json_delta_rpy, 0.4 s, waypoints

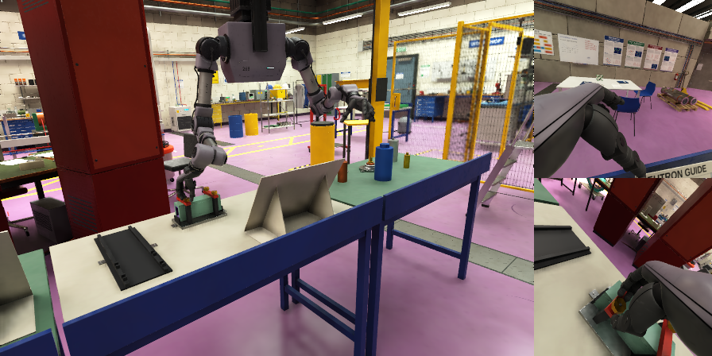R 238 -417 128, 0 -1 -100, -84 -54 1, 33, tips 15 22 124, 23 71 125, 5 71 125, -11 40 65, -27 38 59. L 459 262 427, 40 -63 -66, -92 -32 -24, 96, tips 15 12 123, 26 -105 124, 5 -106 125, -16 -106 122, -40 -102 103. Base. Camera 1544 -568 569, -89 35 -28, 38 92 -4

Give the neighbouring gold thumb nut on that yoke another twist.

{"right": {"position": {"x": 0.3, "y": 0.0, "z": 9.8}, "rotation": {"roll": -0.1, "pitch": -0.3, "yaw": 22.7}, "thumb": {"thumb_x": 0.4, "thumb_y": 0.5, "thumb_z": 0.0}, "index": {"index_x": -0.3, "index_y": -0.2, "index_z": 0.0}, "middle": {"middle_x": 0.0, "middle_y": -0.2, "middle_z": 0.0}, "ring": {"ring_x": -0.2, "ring_y": -0.1, "ring_z": -0.2}, "little": {"little_x": -0.1, "little_y": 0.0, "little_z": 0.4}}, "left": {"position": {"x": 0.3, "y": 0.1, "z": 0.0}, "thumb": {"thumb_x": -0.1, "thumb_y": -0.1, "thumb_z": 0.0}, "index": {"index_x": 0.0, "index_y": 0.1, "index_z": 0.0}, "middle": {"middle_x": 0.0, "middle_y": 0.1, "middle_z": 0.0}, "little": {"little_x": 0.0, "little_y": 0.1, "little_z": 0.0}}, "base": {"forward": 0.0, "left": -0.1, "turn_left": 0.0}}
